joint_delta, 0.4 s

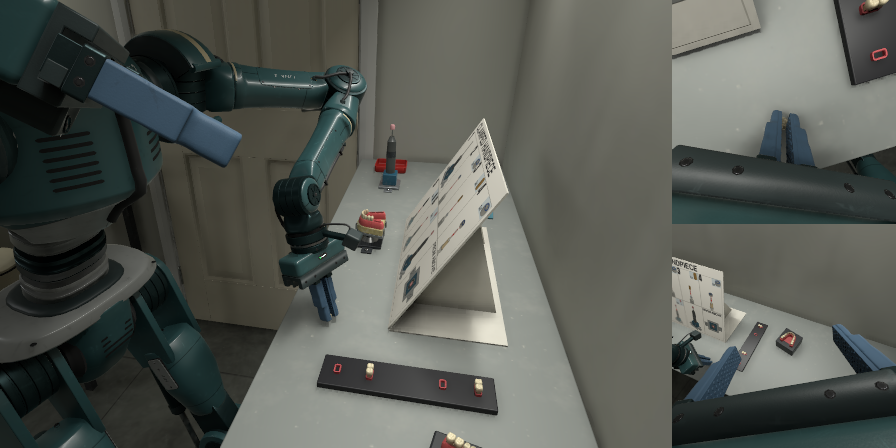R joints 76 55 -29 134 -100 90 25, 412 -164 420, 71 43 -56, 62 -75 21, 110. L joints 83 50 -116 131 -133 66 74, 352 161 20, 28 -7 -96, -33 -94 -2, 7. Torso joints 442. Base. Camera 603 -406 504, -34 82 -45, 93 38 -1

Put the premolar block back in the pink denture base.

R501500500499501501500500 L537506503522536516512493 T499 B500500500
